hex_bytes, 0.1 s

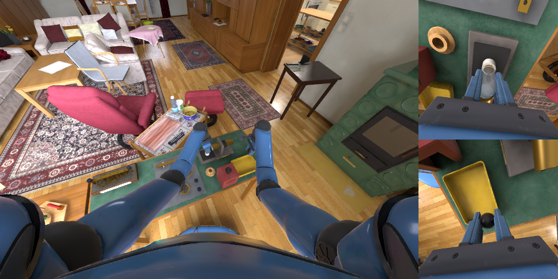R 257 746 478, -7 100 -2, -23 0 97, 26. L -13 781 515, 16 99 6, -37 0 93, 27. Base. Camera 868, 0 79 61, 100 0 0

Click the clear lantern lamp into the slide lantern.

800800800800800800FF8800800800800800800FFF800800800
